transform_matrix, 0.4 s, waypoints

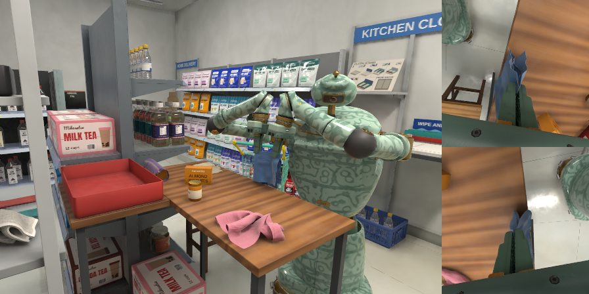R 396 -227 138, 16 1 -99, -96 23 -15, 3. L 425 -129 139, 11 -17 -98, 96 -24 15, 3. Base. Camera 1360 310 374, -78 -59 -20, -60 80 2
right matrix: -0.227 -0.961 0.160 0.396 -0.973 0.232 0.012 -0.227 -0.049 -0.153 -0.987 0.138; gripper: 0.003
left matrix: 0.262 0.959 0.111 0.425 0.956 -0.243 -0.165 -0.129 -0.131 0.150 -0.980 0.139; gripper: 0.003
base: 0.000 0.000 0.000

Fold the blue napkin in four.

right matrix: -0.290 -0.945 0.153 0.391 -0.956 0.294 0.000 -0.237 -0.045 -0.146 -0.988 0.125
left matrix: 0.323 0.941 0.103 0.427 0.938 -0.303 -0.166 -0.137 -0.125 0.150 -0.981 0.126; gripper: 0.002
